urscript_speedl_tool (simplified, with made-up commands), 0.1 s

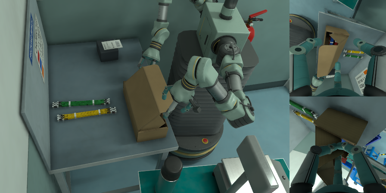R 87 961 962, -30 67 -68, 96 19 -23, 2, tips 0 -8 144, 7 0 145, -11 8 149. L 183 808 638, -24 97 4, -48 -9 -87, 89, tips 0 52 147, 46 -26 146, -45 -26 147. Base. Camera 1077, 7 76 65, 100 -9 0

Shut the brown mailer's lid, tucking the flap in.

right: speedl(in_tool([0.000, 0.000, 0.000, 0.00, 0.00, 0.00]), a=5)
right: rq_move(255)
right: set_thumb([0.000, 0.000, 0.000])
right: set_index([0.000, 0.000, 0.000])
right: set_middle([0.000, 0.000, 0.000])
left: speedl(in_tool([-0.066, -0.038, -0.020, 0.00, 0.12, -0.18]), a=5)
left: rq_move(95)
left: set_thumb([0.000, 0.000, 0.000])
left: set_index([0.000, 0.000, 0.000])
left: set_middle([0.000, 0.000, 0.000])
set_base([0.000, 0.000, 0.00])
